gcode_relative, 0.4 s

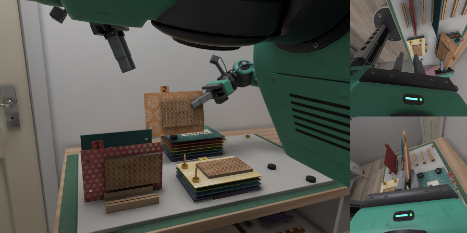R 600 30 1043, -8 89 -45, 98 0 -18, 11. L 437 264 1176, -15 -34 -93, 92 -40 0, 28. Base. Camera -116 355 1211, 91 -33 -26, -34 -94 2

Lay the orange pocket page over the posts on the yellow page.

T1 G91 G1 X-15.6 Y-37.1 Z-4.7 A-1.1 B15.7 C-0.5 S7.8
